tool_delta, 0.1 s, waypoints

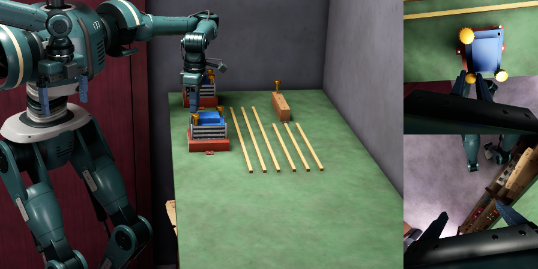R -349 572 1538, 0 100 0, 66 0 76, 110. L -20 710 1881, -1 100 2, -24 2 -97, 23. Base. Camera 1623, 0 39 92, 100 0 0

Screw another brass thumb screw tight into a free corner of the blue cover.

R500500500 L500501500499500535488 B500500500
